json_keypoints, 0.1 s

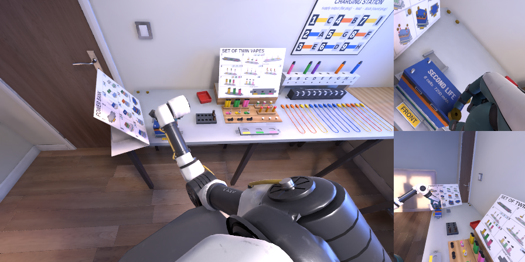R 579 -234 102, 1 -1 -100, 97 -25 2, 7, tips 13 31 124, 17 61 125, 7 45 78, -10 40 69, -21 39 62. Base. Head -32 47. Camera 77 -45 646, 55 -36 -75, -53 -85 2
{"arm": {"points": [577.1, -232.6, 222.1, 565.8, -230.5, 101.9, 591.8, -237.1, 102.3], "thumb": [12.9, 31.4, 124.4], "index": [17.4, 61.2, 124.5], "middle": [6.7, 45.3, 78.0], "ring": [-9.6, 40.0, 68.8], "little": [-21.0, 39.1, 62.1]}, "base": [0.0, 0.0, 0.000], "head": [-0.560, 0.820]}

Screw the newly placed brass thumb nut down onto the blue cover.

{"arm": {"points": [576.9, -232.7, 222.7, 566.1, -230.7, 102.5, 591.3, -237.1, 102.9], "thumb": [15.8, 29.5, 124.4], "index": [15.0, 63.2, 124.6], "ring": [-9.7, 40.0, 68.9], "little": [-20.7, 39.1, 61.4]}, "head": [-0.559, 0.821]}
